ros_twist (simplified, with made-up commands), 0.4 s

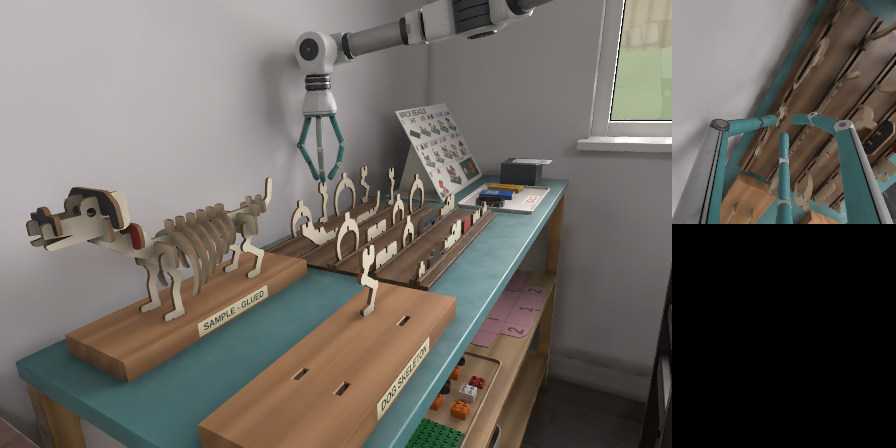R 560 -632 134, 0 0 -100, -88 48 0, 23, tips 0 -18 199, 16 9 200, -16 9 200. Base. Camera 471 459 342, 6 -95 -29, -100 -4 -5

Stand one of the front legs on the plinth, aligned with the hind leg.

twist: {linear: {x: 0.004, y: -0.001, z: -0.047}, angular: {x: 0.00, y: 0.00, z: -0.01}}
gripper: {position: 0.024}
thumb: {thumb_x: 0.000, thumb_y: 0.000, thumb_z: 0.000}
index: {index_x: 0.000, index_y: 0.000, index_z: 0.000}
middle: {middle_x: 0.000, middle_y: 0.000, middle_z: 0.000}
cmd_vel: {linear: {x: 0.000, y: 0.000}, angular: {z: 0.000}}
